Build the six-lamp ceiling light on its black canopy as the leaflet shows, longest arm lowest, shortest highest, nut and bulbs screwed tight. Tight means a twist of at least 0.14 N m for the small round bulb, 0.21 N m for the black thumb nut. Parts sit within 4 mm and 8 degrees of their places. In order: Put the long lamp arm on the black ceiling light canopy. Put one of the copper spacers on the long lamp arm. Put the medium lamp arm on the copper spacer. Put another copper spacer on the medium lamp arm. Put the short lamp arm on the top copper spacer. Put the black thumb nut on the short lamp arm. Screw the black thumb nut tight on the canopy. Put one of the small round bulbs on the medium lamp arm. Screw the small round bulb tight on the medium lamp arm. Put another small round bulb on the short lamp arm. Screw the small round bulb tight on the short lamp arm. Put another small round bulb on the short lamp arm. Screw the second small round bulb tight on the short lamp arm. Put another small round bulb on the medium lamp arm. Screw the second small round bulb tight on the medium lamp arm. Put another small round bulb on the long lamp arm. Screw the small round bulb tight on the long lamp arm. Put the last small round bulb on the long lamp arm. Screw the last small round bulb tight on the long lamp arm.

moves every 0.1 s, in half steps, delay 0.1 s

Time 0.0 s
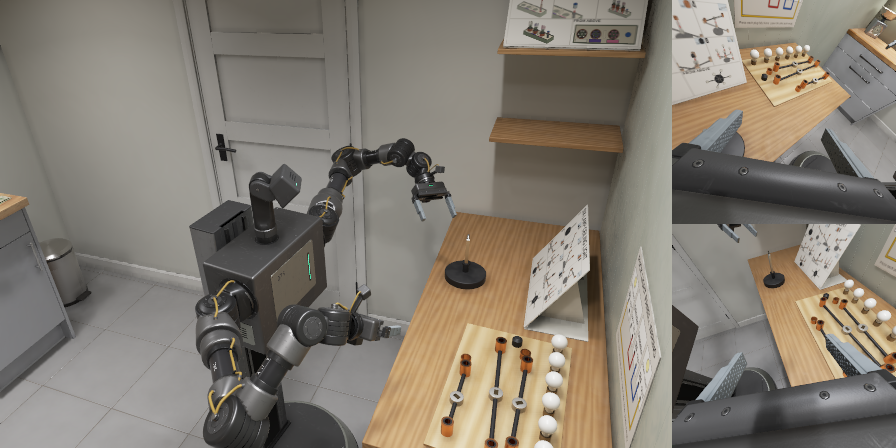C530 R515722504548557567584493446110e440716424 L576728641522556420407487465110e500705719

hold
R500496500 L500498500
R500490500e500490500 L500490500e500490500
R500480500e500480500 L500480500e500478500
R498470500e498468500 L498468500e500468500
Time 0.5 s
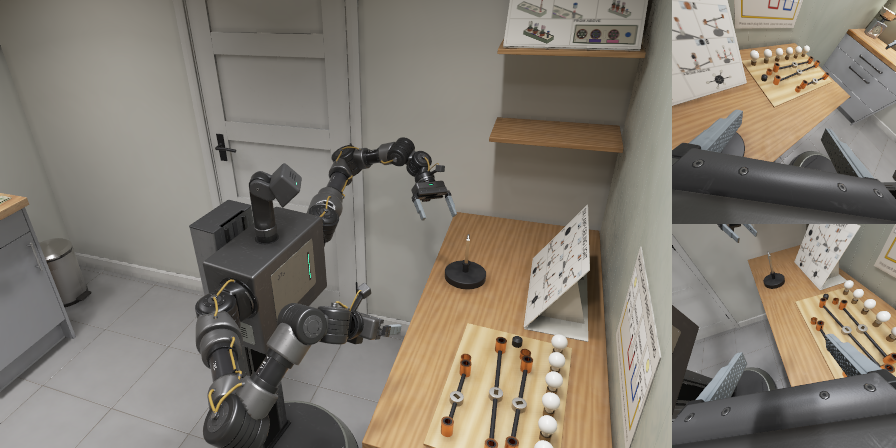C530 R515721504548557567584493446110e440715424 L577726641522556420407487465110e500705719

R498460500e500460500 L498460500e500460500
R500452500e500454500 L500452500e500454500
R500446500e502452500 L500448500e502456498
R500452500e502456500 L500452500e502460498
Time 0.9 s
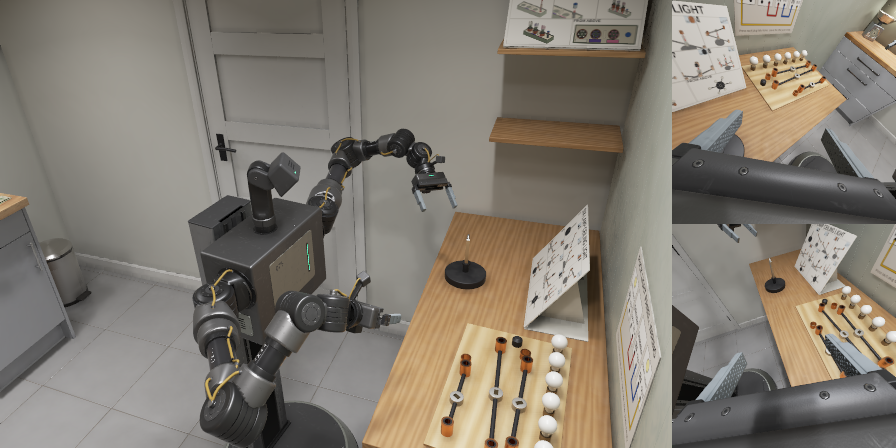C530 R515712504548557567584493446110e440707424 L576717641522556420407487465110e500697719

R500460500e500462500 L500460500e502462500
R500458500e500458500 L500458500e500458500
R500460500e500458500 L500458500e500458500
R500460500e500458500 L498458500e500458500
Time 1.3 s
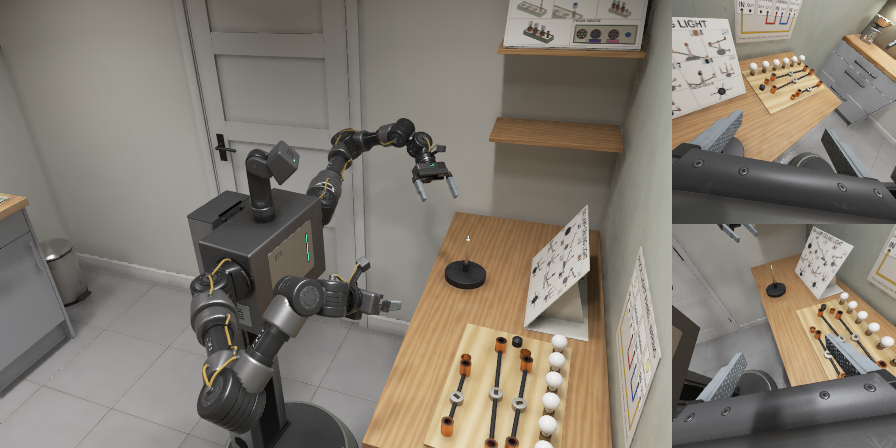C530 R515702504548557567584493446110e440698424 L576708641522556420407487465110e501688719

R500456500e500456500 L500456500e500456500
R500454500e500456500 L500456500e500454500
R500454500e500456500 L500454500e500454500
R498454500e500456500 L500454500e500456500
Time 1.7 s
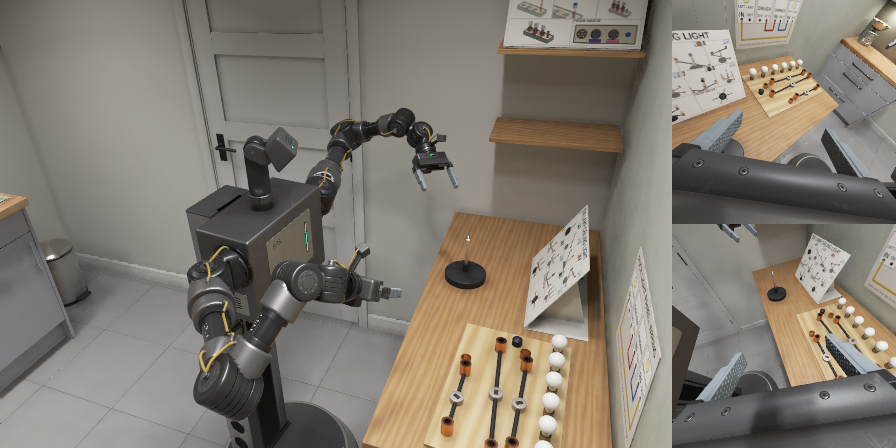C530 R515693504548557567584493446110e441688424 L576698641522556420407487465110e501679719

R498458500e500458500 L500458500e500458500
R500460500e500458500 L500460500e500458500
R500456500e500456500 L498456498e500456500
R500456500e500456500 L498456498e500456500
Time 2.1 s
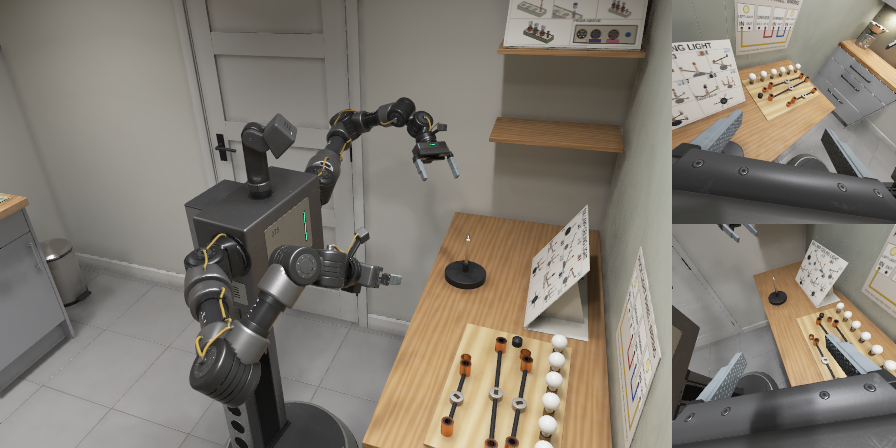C530 R515684504548557567584493446110e441679424 L576689641522556420407487465110e501669719

R500456500e500456500 L500456500e500454500
R500456500e500454500 L500456500e500454500
R500454500e498454500 L500454500e500454500
R500456500e498456500 L500454500e500456500
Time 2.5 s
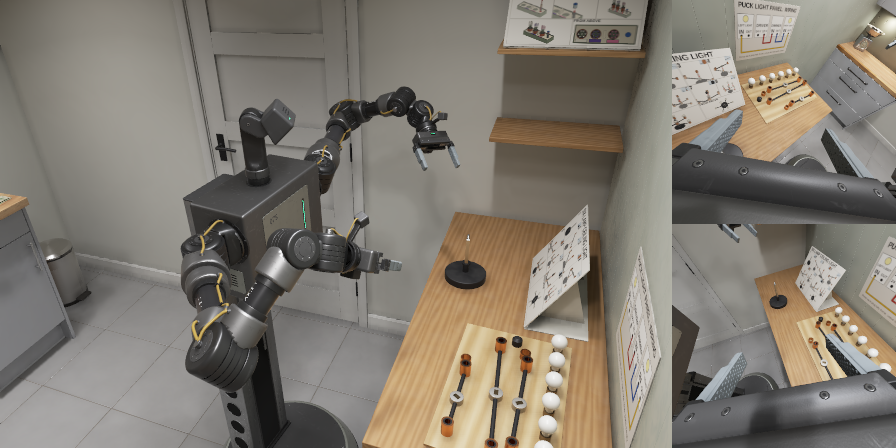C530 R515674504548557567584493446110e441670424 L576680641522556420407487465110e501660719

R498460500e500460500 L500460500e500460500
R498466500e498464500 L500468500e498460502
R500476500e498472500 L500476500e496466501
R500488500 L498486500
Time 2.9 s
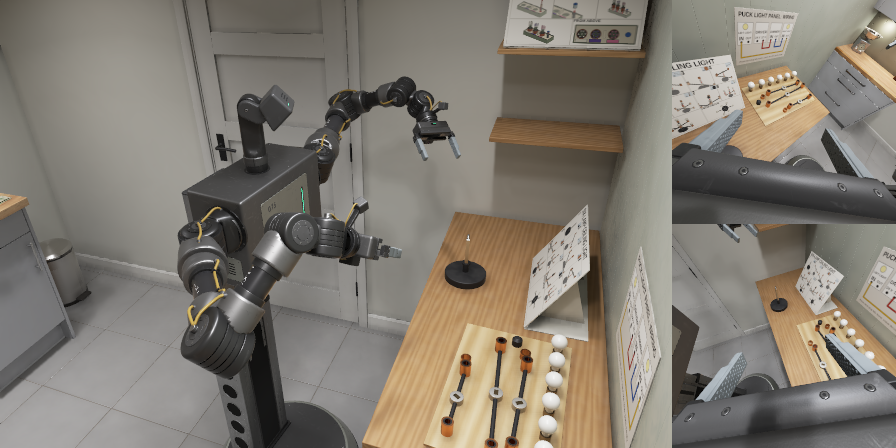C530 R515666504548557567584493446110e440661424 L577672641522556420407487465110e501651719

L498496500
hold
hold
hold
hold
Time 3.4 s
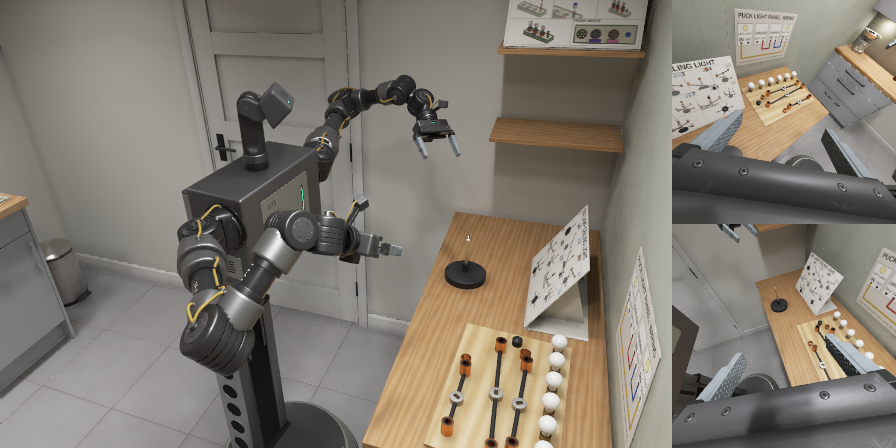C530 R515665504548557567584493446110e440659424 L576671641522556420407487465110e500649719

L500498500 B500500502
B498500510
B496500521
L497500504 B494500532
R499498506 L497500507 B493500541
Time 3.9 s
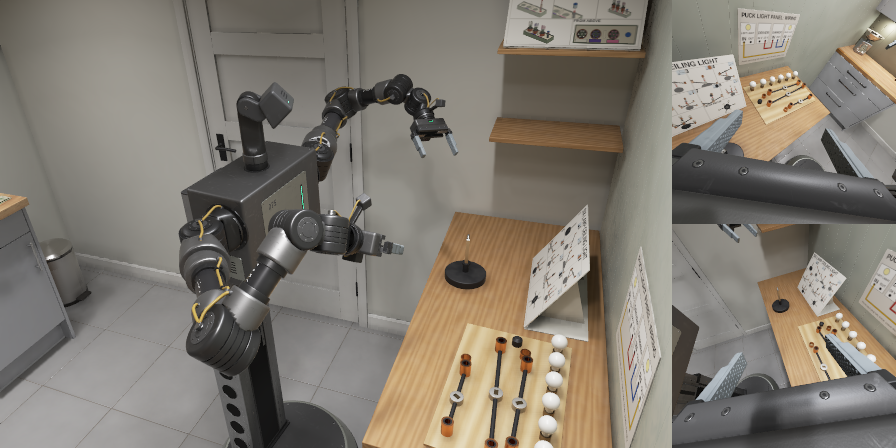C530 R516666506546556569586493449110e444659425 L574671645525556421408487462110e495649721

B491500550
B490499558
R500500500 L498498500 B489499566
L498498502 B488499571
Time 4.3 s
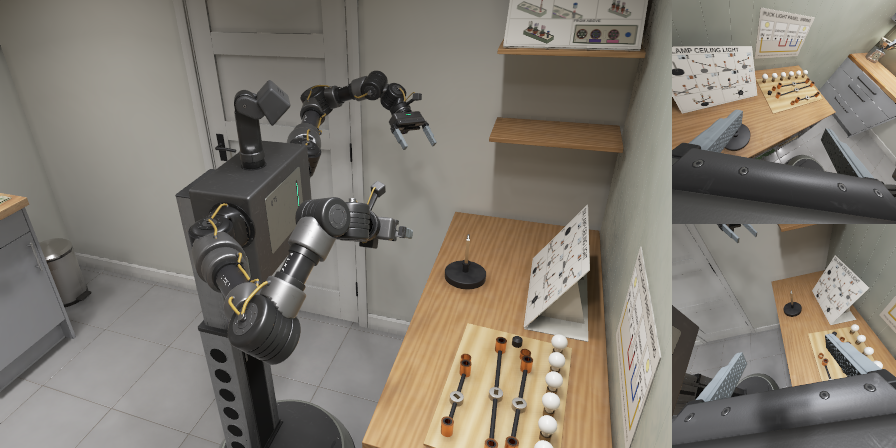C530 R523665522535557575592493462110e463659430 L559671668536556425415487449110e470649731

B487499574
B486499577
B485499580
L496498499 B486499578
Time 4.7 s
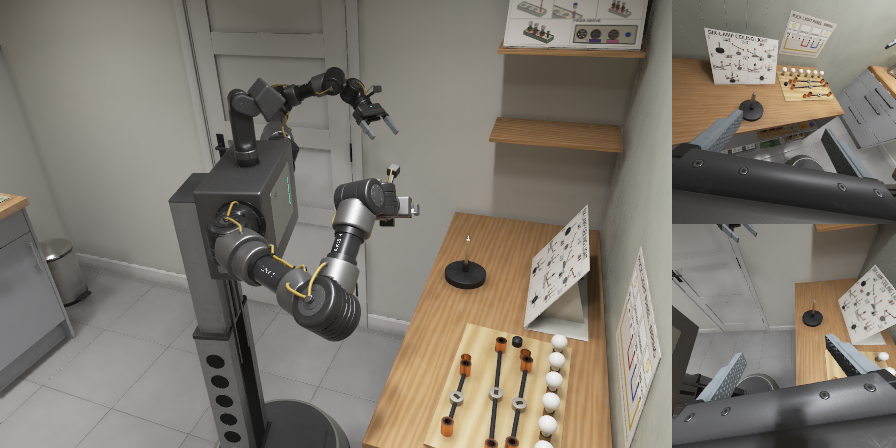C530 R528666547517557581598493484110e491659444 L531671698552556435429487431110e430648739

B486499578
B487499574
B488499568
B489499564
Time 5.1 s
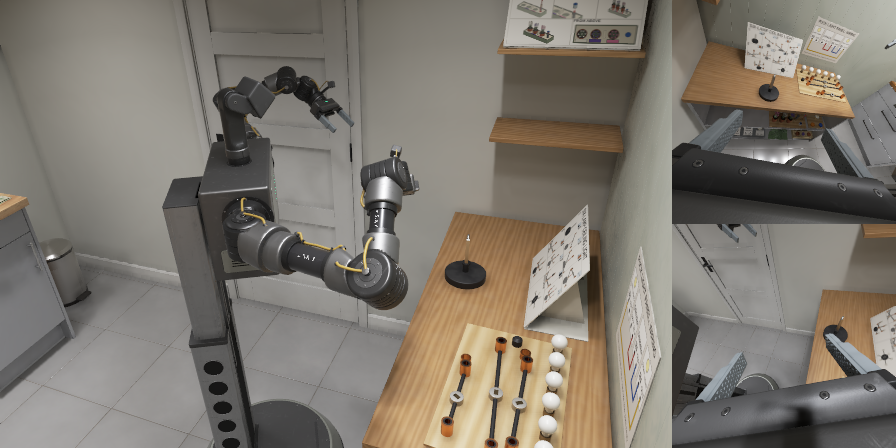C530 R527665573498557582600493507110e515659465 L495671720566555449446487417110e387648737

B490499555
L502500498 B491499547
B493500539
B495500528
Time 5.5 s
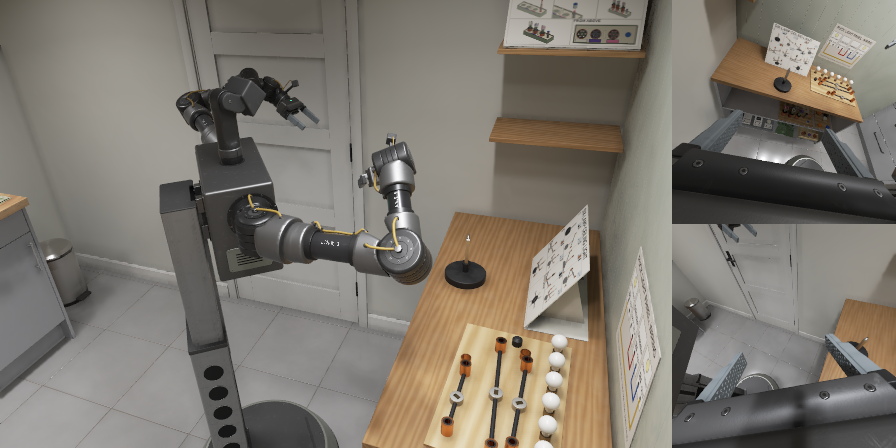C530 R523665593484557581597493524110e530659484 L465671732574555461462487408110e356648729

R503500496 L505500497 B497500518
L507500497 B499500509
B500500507
B500500514
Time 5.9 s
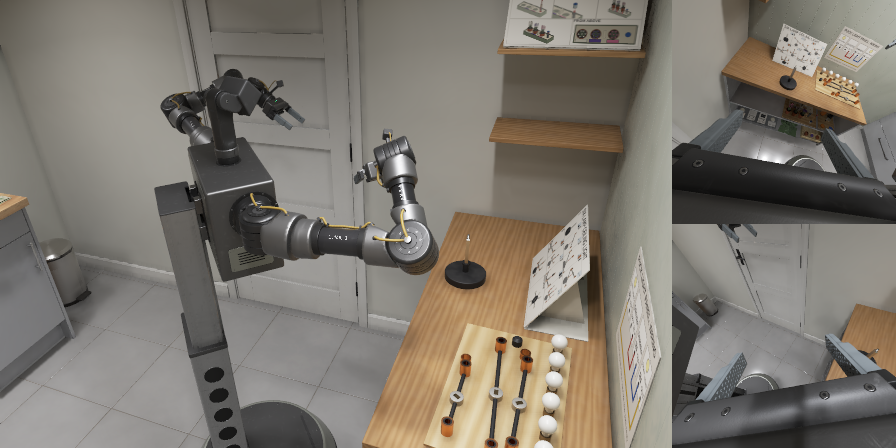C530 R520665599479557580595493530110e534659490 L455671734576555466468487406110e346649725

B500500525
B500500536
L493500503 B500500546
R497500504 B500500555
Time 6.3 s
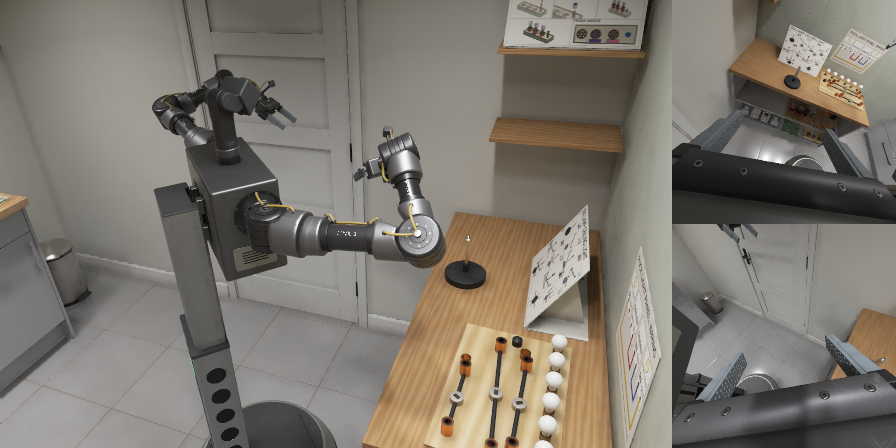C530 R520665606474556578593493536110e540659499 L445671737578556471474487404110e337649721

B500500562
B500500568
L498498500 B500500573
B500500577
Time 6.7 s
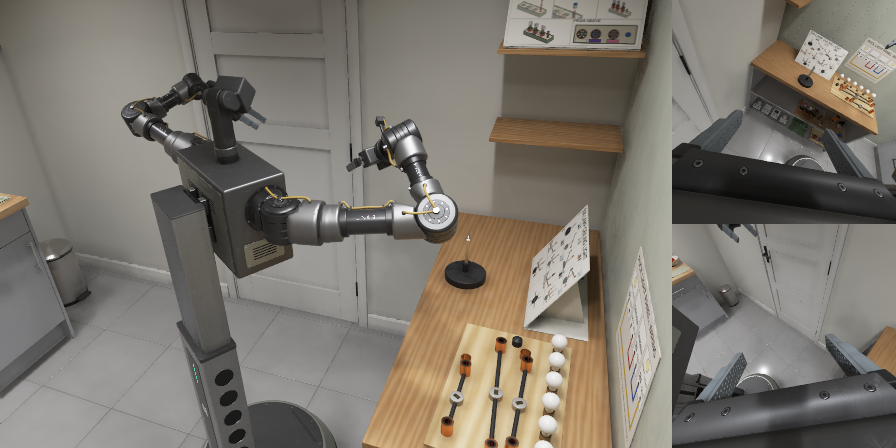C530 R513666627460557572585493553110e553659525 L415671741582556486492487401110e312648705

R498498502 B500500578
B500500580
B500500576
B500500575
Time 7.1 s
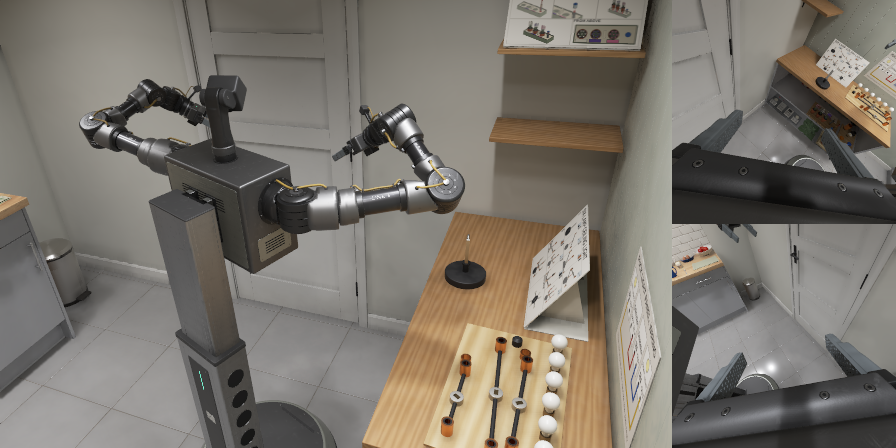C530 R499665651444557560570493571110e562659562 L377671738583556506516487402110e286648679

B500500571
B500500564
R500500498 B500500557
R502500498 L502500500 B500500550
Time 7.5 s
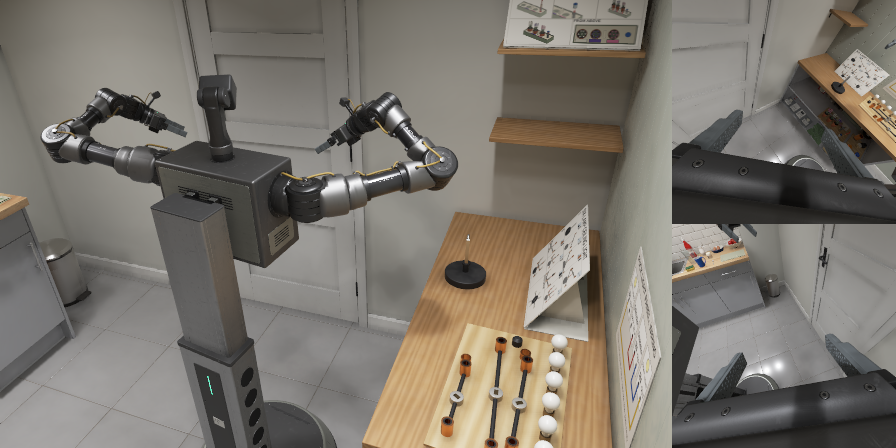C530 R482665668432557547553493585110e563659595 L344671728580556523536487408110e268648651

B500500540
L504500501 B500500530
R504500499 B500500519
hold
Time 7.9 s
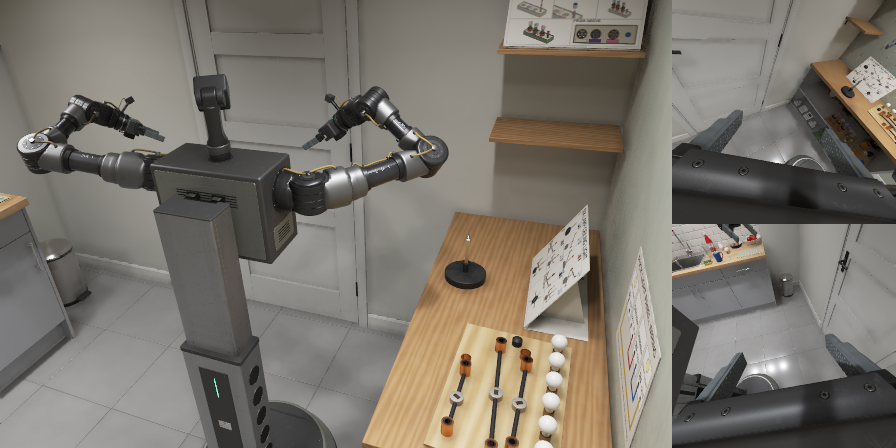C530 R470665677427557538542493591110e560659615 L326671719576555533548487413110e260648632

R504500499 L506498501
hold
L502500500
hold
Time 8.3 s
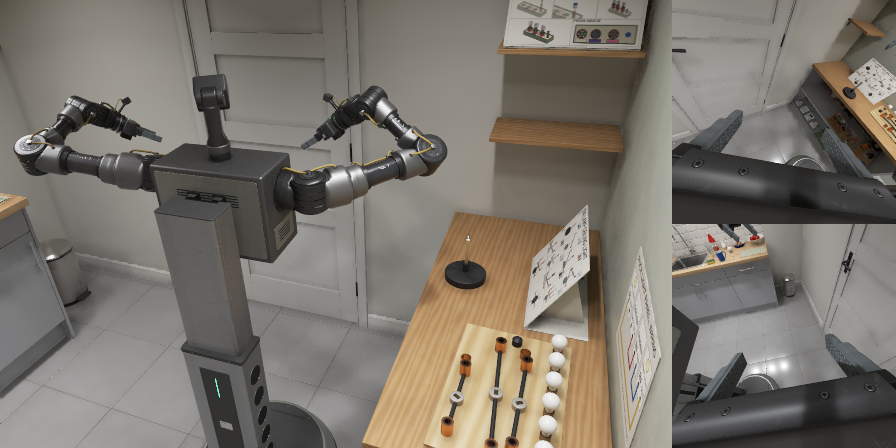C530 R470665678426557537540493591110e560659616 L325671718576556534549487414110e260649631

hold
hold
hold
hold
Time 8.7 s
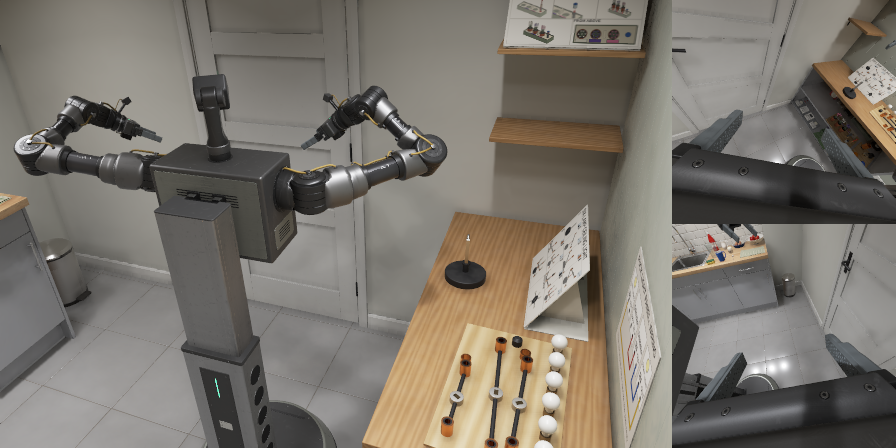C530 R470665678426557537540493591110e560659616 L325671718576556534549487414110e260649631

R517510497496504499460
R536522493493508497460
R562536485487514492460
R583548479482520486500
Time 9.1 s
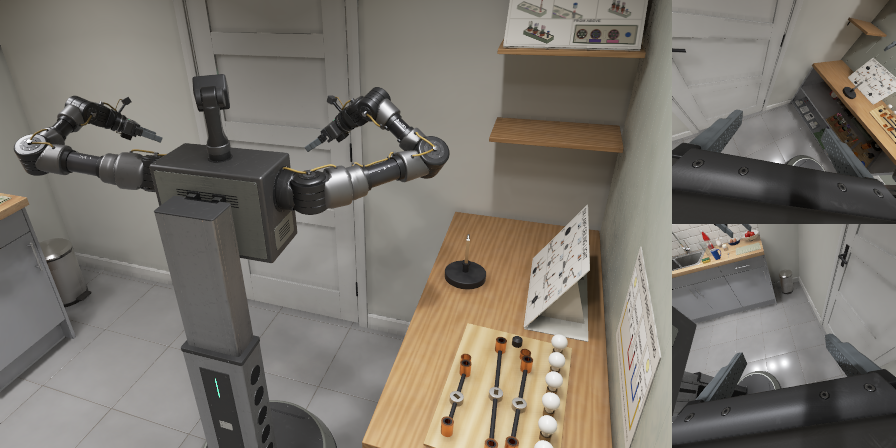C530 R475668677429559538544496590103e561660614 L325671718576556534549487414110e260649631

R599556472481526484460e523492431
R606560467481530482469e522480419
R609560462484532479500e521474410
R608560457484532479500e514474413
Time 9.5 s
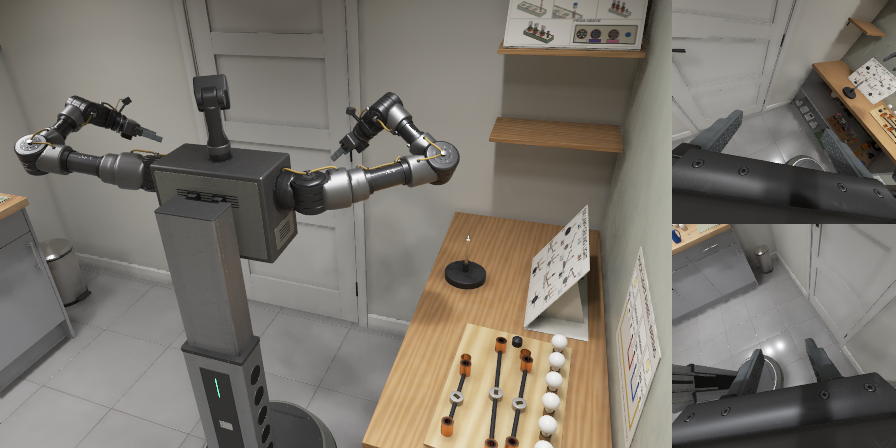C530 R496680671444572541561501580051e566658599 L325671718576556534549487414110e260649631

R607558451486532479500e510484416
R604556446487530481500e505492418
R603554442487530483500e506500416
R597552437488528488500
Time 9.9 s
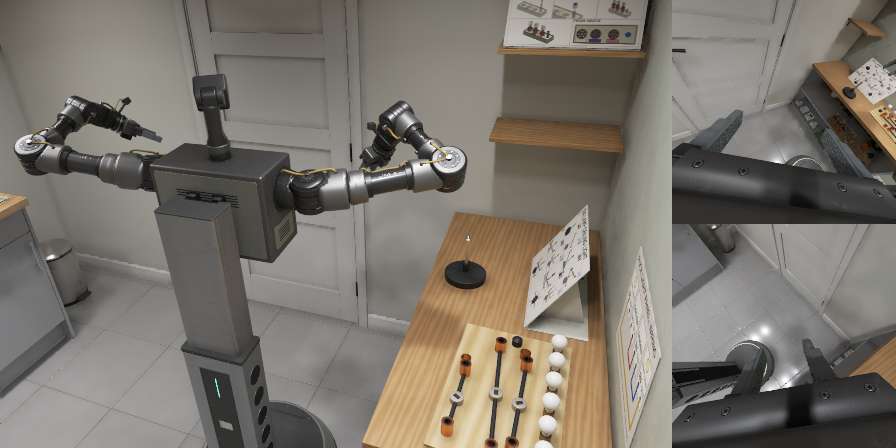C530 R518693661465583544577499564051e569655581 L325671718576556534549487414110e260648631

R593548430490526490500
R589546425489526492500
R586542421491524494500
R583540416493524495500
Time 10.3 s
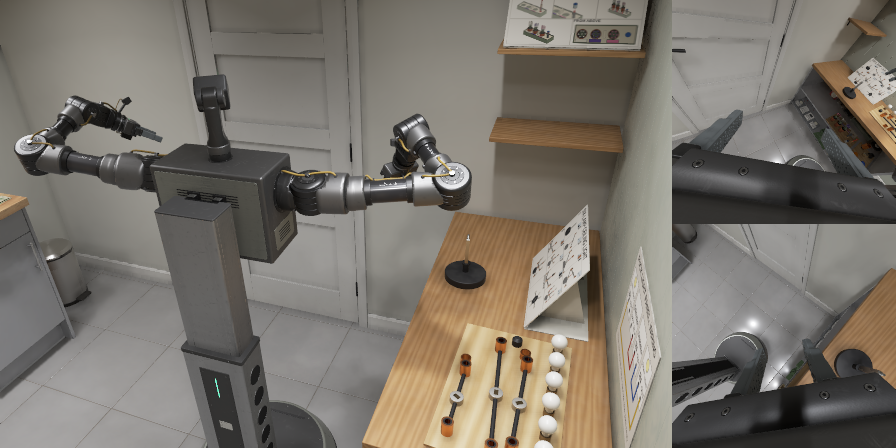C530 R538703646479588543588498548051e568659562 L325671718576556534549487414110e260649631

R580540411493522495500
R577538407491522494500
R571538406493522495500e462504409
R567540403493522495500e455484406
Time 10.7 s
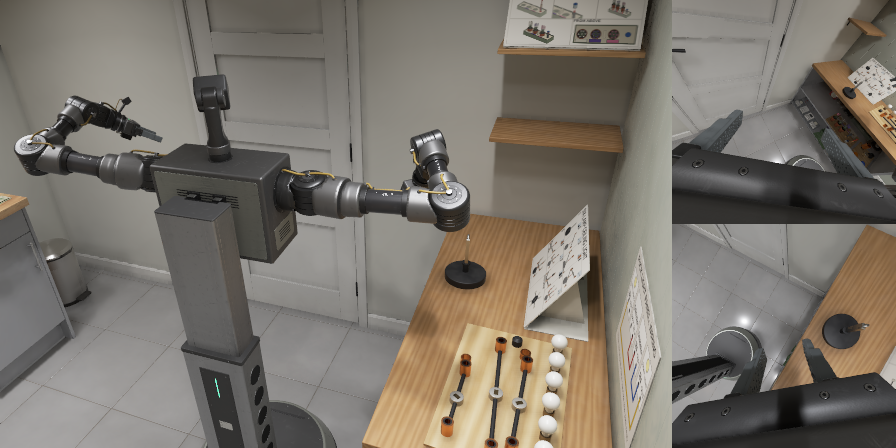C530 R555711627489591541594497533051e564663543 L325671718576556534549487414110e260649631

R564540400493524495500e449460405
R558540399493524493500e445452414
R552540396495526493500e441464416
R547542393497526495500e440478428
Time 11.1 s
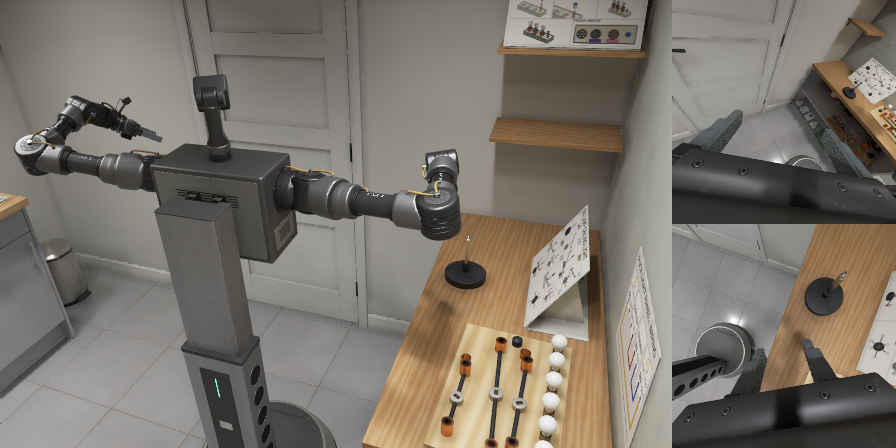C530 R568720606500593538598494517051e553656523 L325671718576556534549487414110e260649631

R541546392497526495500e440488432
R533548388497528493500e435496433
R523548390499528494500e434504439
R513548388499528494500e430508440
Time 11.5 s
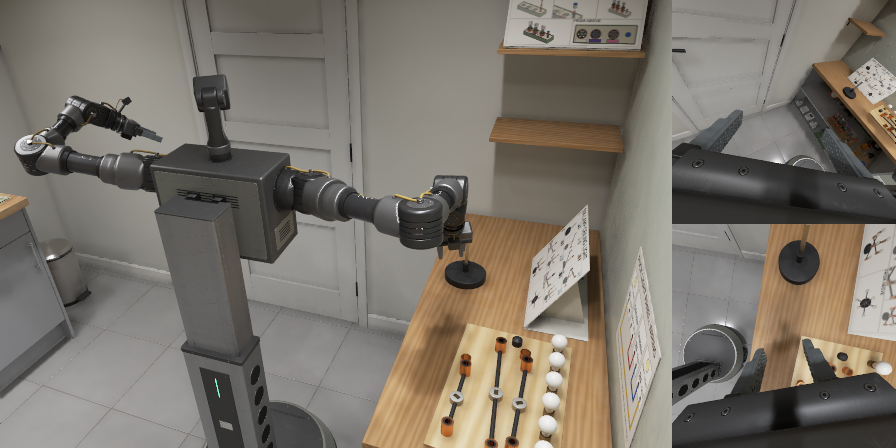C530 R576730582510593535599490497051e540653508 L325671718576556534549487414110e260649631

R507550389501530494500e426516441
R507552387503532494500e425526447
R510552392505532497500e429532454
R514556393507532497500e431538458
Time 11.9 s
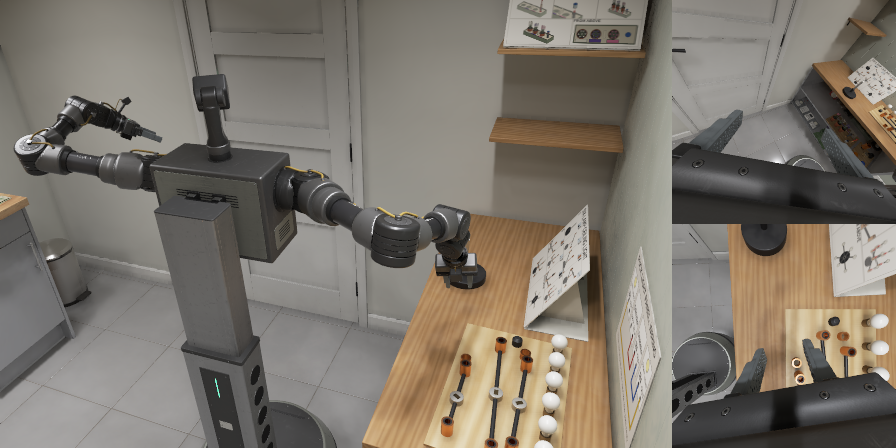C530 R578741559521592533596487475051e525657495 L325671718576556534549487414110e260649631

R518556395513532498500e433546465
R520558396516532499500e440546472
R523560399519532497500e459526482
R527562399519532495500e479506492
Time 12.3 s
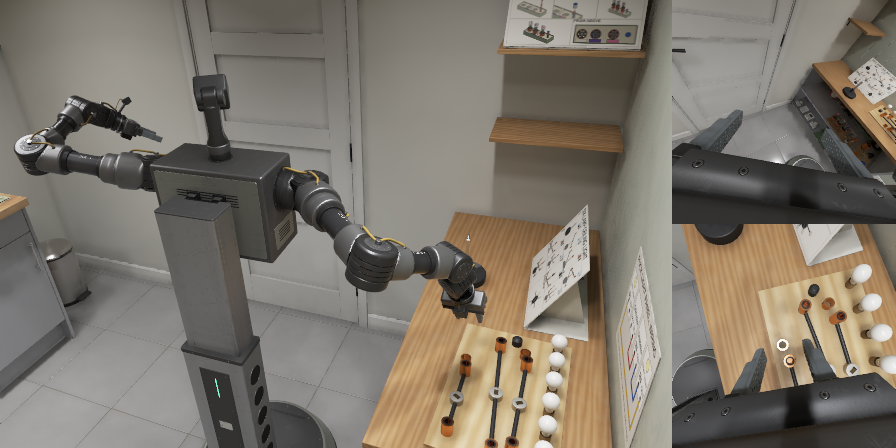C530 R582753537530588536587490452051e511666488 L325671718576556534549487414110e260649631

R531560400522532494500e483524495
R533558402522532492500e476556496
R535562403522534490500
R534562409522532492500
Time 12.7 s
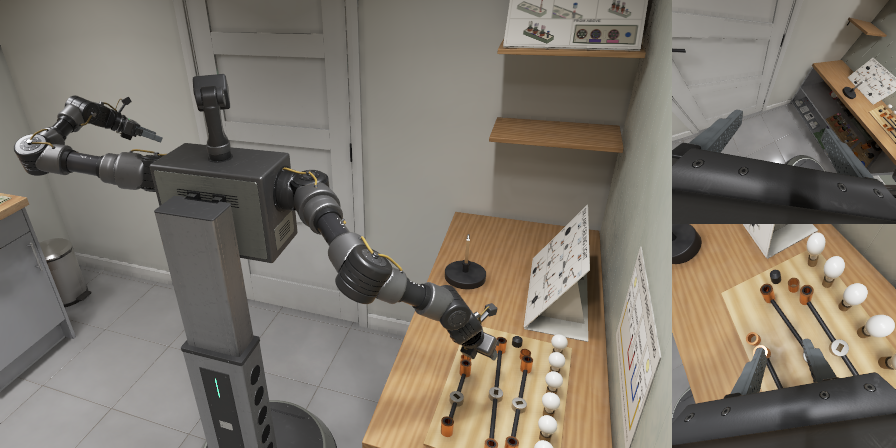C530 R589766516542581541573496432051e507672486 L325671718576556534549487414110e260649631

R525556442515522495500
R516546479
R508528501
R504512503498502500500
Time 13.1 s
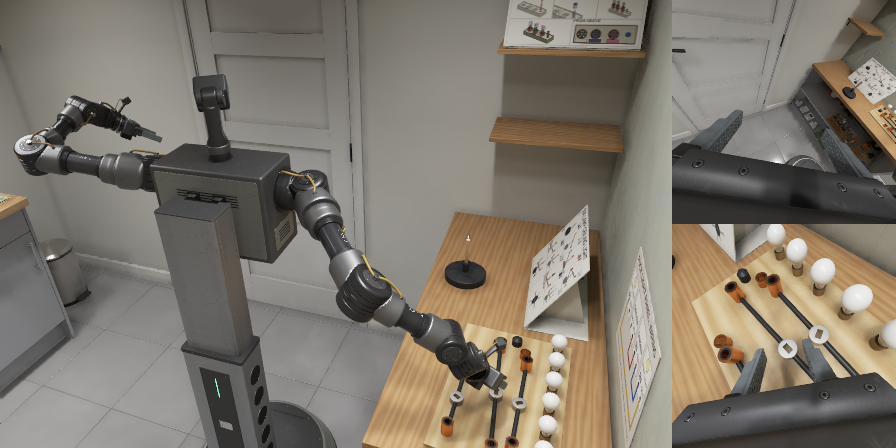C530 R593777505550575542564501423051e506687489 L325671718576556534549487414110e260649631

hold
R500500500
hold
hold
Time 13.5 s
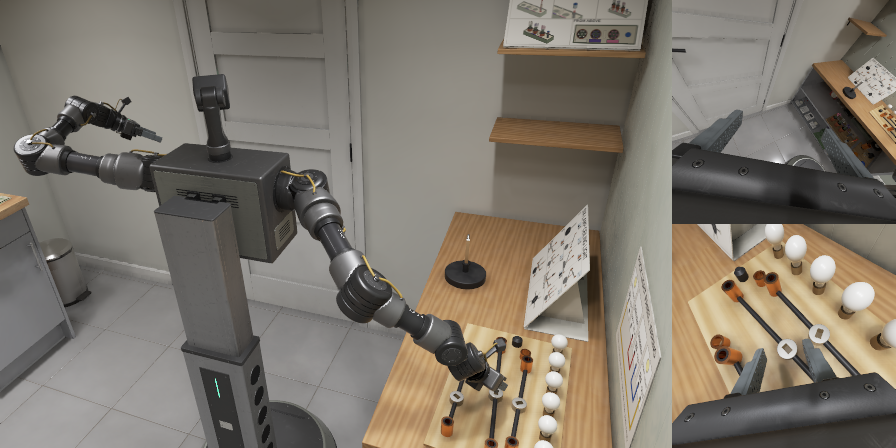C530 R593778505551576541563500423051e507688489 L325671718576556534549487414110e260649631

hold
hold
hold
hold
R506508503
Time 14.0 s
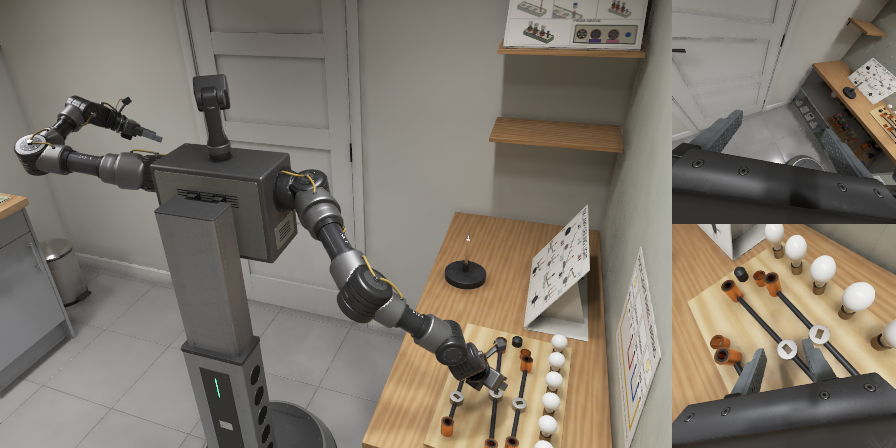C530 R593778506551576541563500423051e507688489 L325671718576556534549487414110e260649631

R511518508
R517536516
R519552516
R516558513500500498500
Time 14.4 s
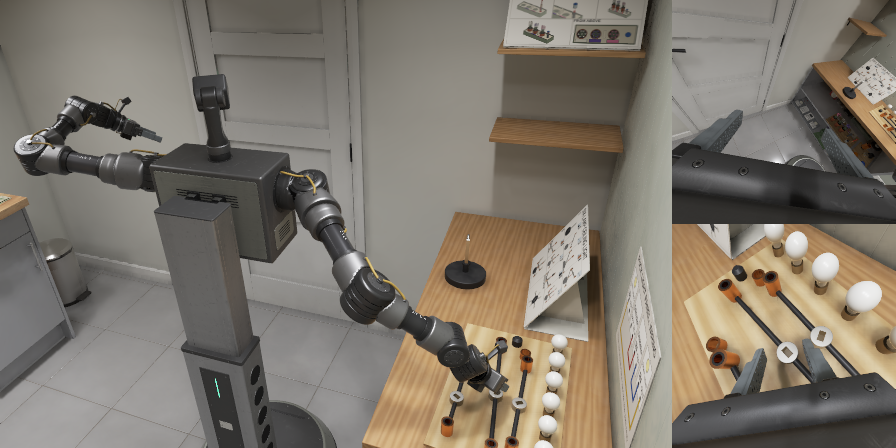C530 R595782507550576542564500423051e509691491 L325671718576556534549487414110e260649631

R509556506
R502538502500500500500
R500520500
hold
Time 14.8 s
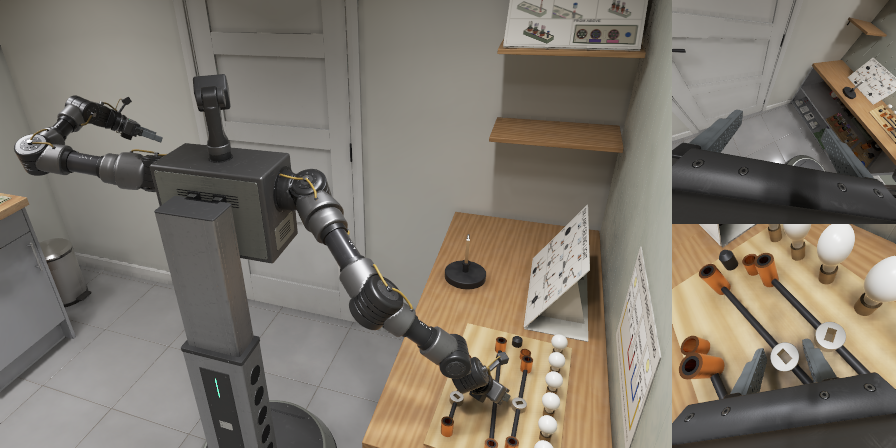C530 R598793509551575542564500423051e514700496 L325671718576556534549487414110e260649631

hold
hold
R500500500500500500477
hold
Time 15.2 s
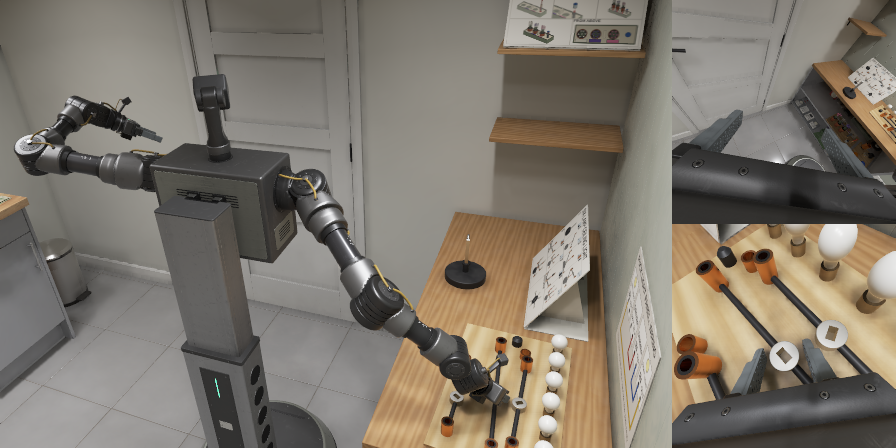C530 R598794509551575542564500423051e514701497 L325671718576556534549487414110e260649631

hold
hold
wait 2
R500486500
R499470504
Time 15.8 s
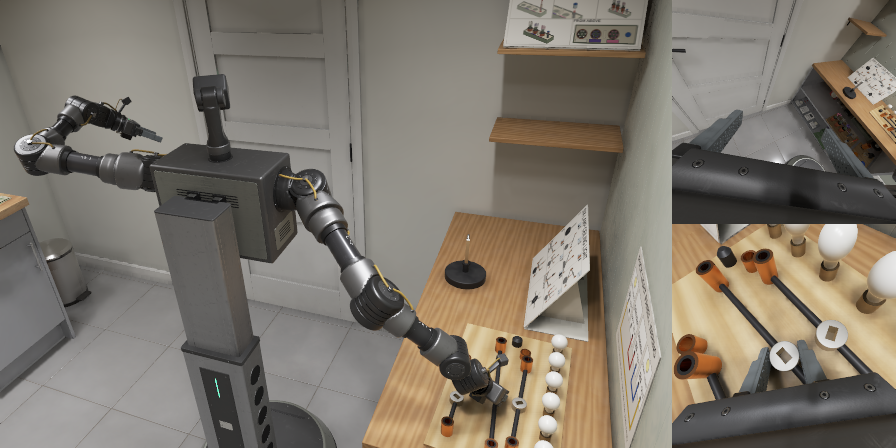C530 R598794509551575542564500423037e514701497 L325671718576556534549487414110e260649631

R500446520
R500426545
R500424575502496500500e480460478
R502434598e488474488
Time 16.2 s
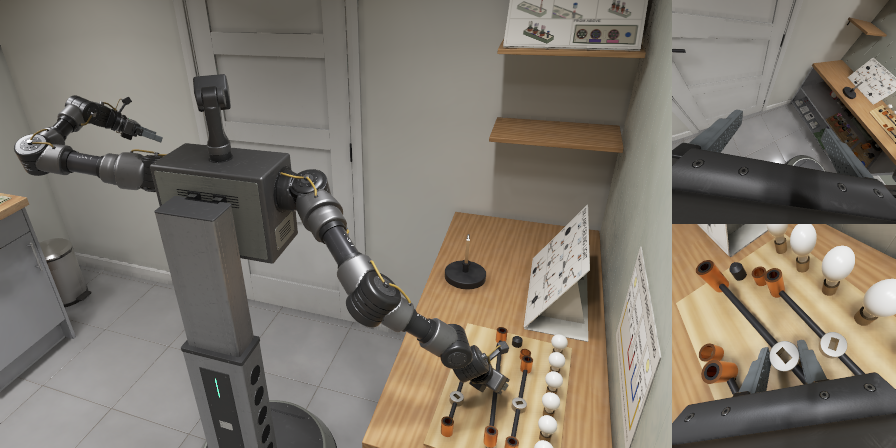C530 R598784513551576541563500423037e511693492 L325671718576556534549487414110e260649631

R505440613502496498500e503478494
R505446613500496498500e514476499
R507446611e526480505
R509444614502496500500e536488513
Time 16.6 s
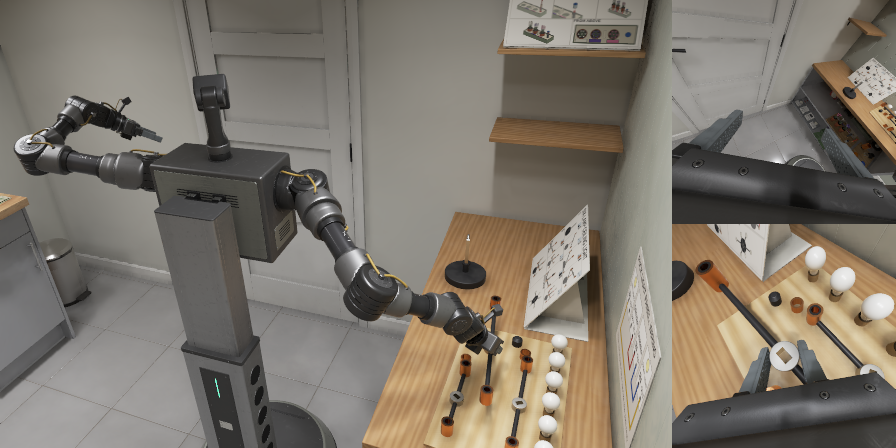C530 R598771535550575542565499424037e511687491 L325671718576556534549487414110e260649631

R509446612502496500500e543488518
R511448614502496500500e552488524
R511450616502496500500e558488529
R511454616502494500500e562490536
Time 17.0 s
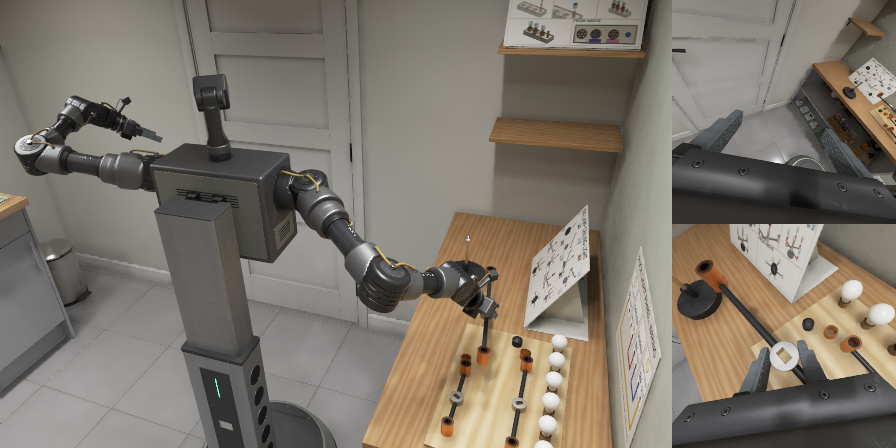C530 R600760559549575543566500425037e520684494 L325671718576556534549487414110e260649631

R506456617e567488543
R500456618500496498500e570486550
R492458619500496498500e570488558
R488462618500496500500e571486564
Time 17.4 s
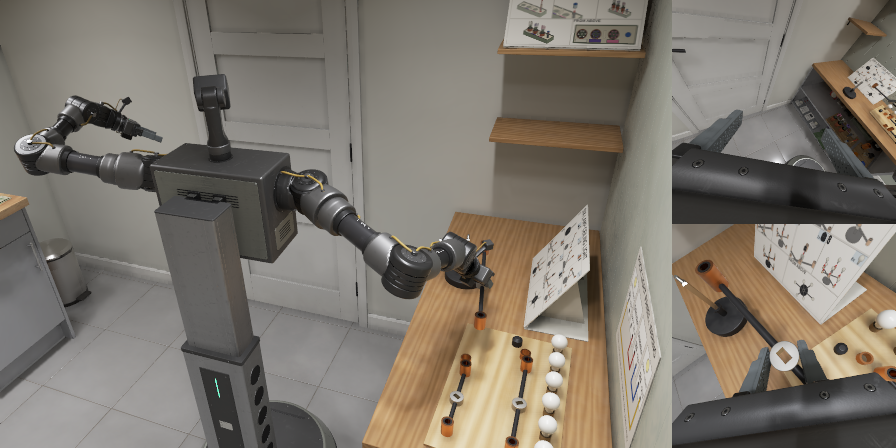C530 R602751584548575545568500427037e534682503 L325671718576556534549487414110e260649631

R488462620502496500500e573480575
R488466618502496500500e572474581
R489468620500494500500e572470591
R491470621e570466603
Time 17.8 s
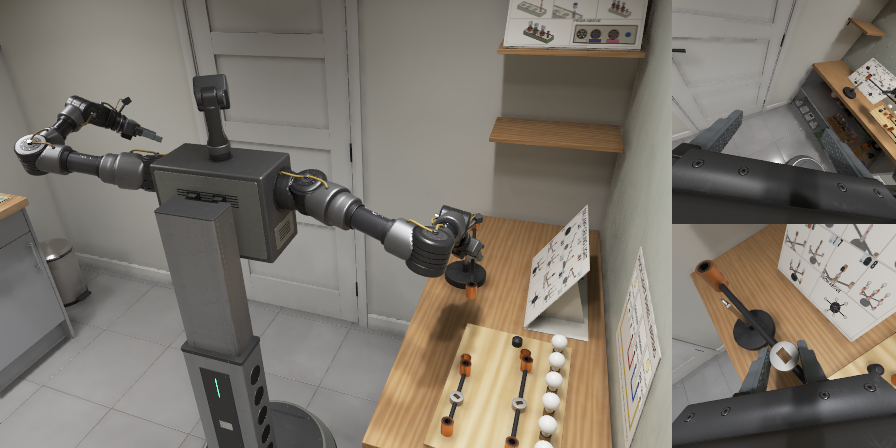C530 R599743610547575546570500428037e549678518 L325671718576556534549487414110e260649631

R493470623500496500500e566456612
R494478619e555456616
R494498605500496500500
R498520587
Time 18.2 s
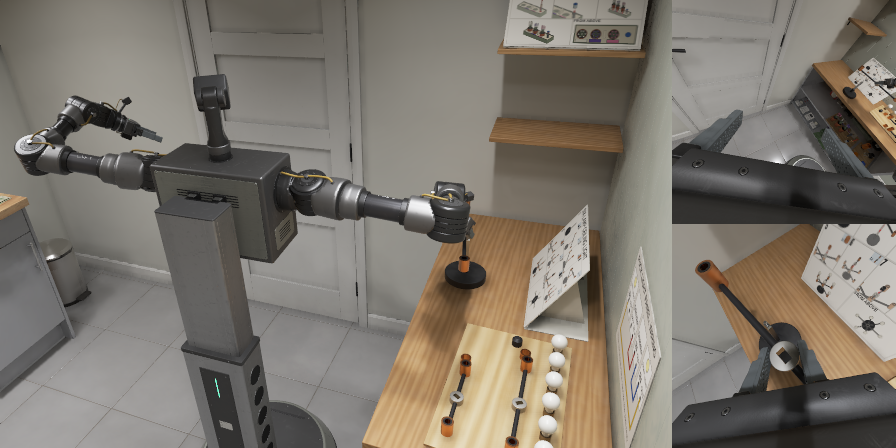C530 R598738635546576547571500430037e563669542 L325671718576556534549487414110e260649631

R503538549
R508542520
R507528503
R504512499
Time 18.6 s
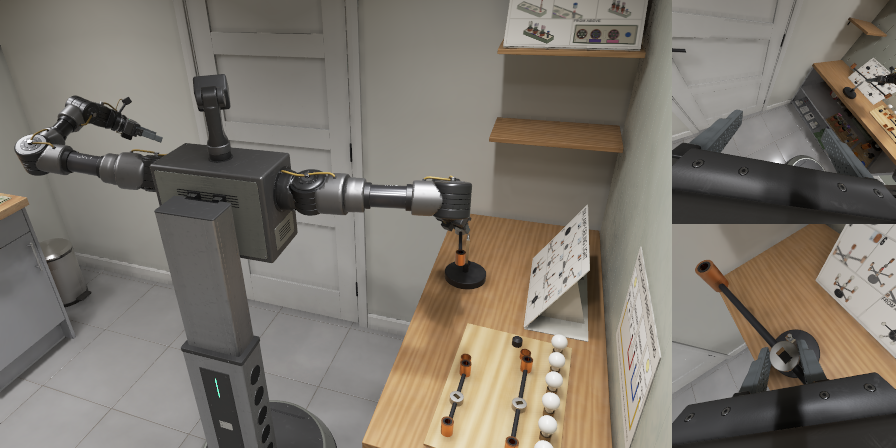C530 R598745648545575547572500431037e568666557 L325671718576556534549487414110e260649631

R502500498
R500498500
hold
hold
